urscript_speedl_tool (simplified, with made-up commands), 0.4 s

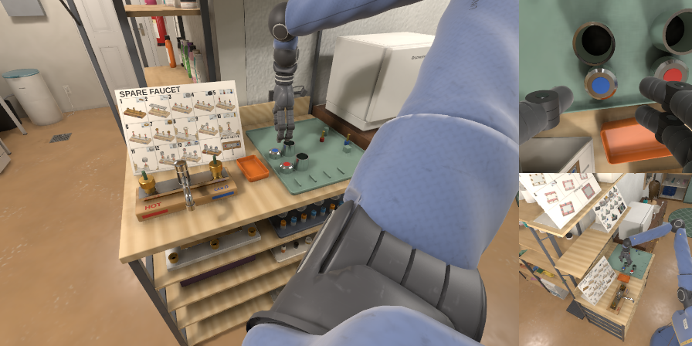R 78 403 779, -1 100 1, 18 1 -98, 61, tips 0 -42 176, 15 41 178, -15 41 178. Base. Head -56 37. Camera 521, 0 61 79, 100 0 0

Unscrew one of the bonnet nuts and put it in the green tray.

speedl(in_tool([-0.214, 0.095, -0.048, -0.02, 0.01, 0.69]), a=5)
rq_move(152)
set_thumb([0.000, 0.000, 0.000])
set_index([0.000, 0.000, 0.000])
set_middle([0.000, 0.000, 0.000])
set_base([0.000, 0.000, 0.000])
set_head([0.00, 0.00])
